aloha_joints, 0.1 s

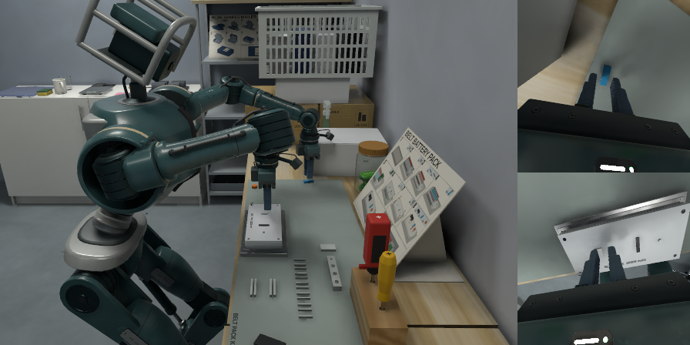R joints 105 -4 -107 97 -78 70 -83, 337 97 88, 1 0 -100, 0 -100 0, 16. L joints 100 64 -116 84 96 -73 30, 481 433 43, 0 0 -100, 22 -98 0, 24. Torso joints 294. Base. Camera 355 -1007 643, -4 92 -38, 100 3 -1
[1.741, 1.122, -2.030, 1.460, 1.681, -1.273, 0.523, 0.22, 1.828, -0.070, -1.872, 1.699, -1.355, 1.229, -1.449, 0.15, 0.294, 0.000, 0.000, 0.000]

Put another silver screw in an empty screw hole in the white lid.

[1.741, 1.121, -2.031, 1.459, 1.681, -1.273, 0.523, 0.22, 1.822, 0.060, -1.894, 1.723, -1.362, 1.239, -1.558, 0.15, 0.294, 0.000, 0.000, 0.000]
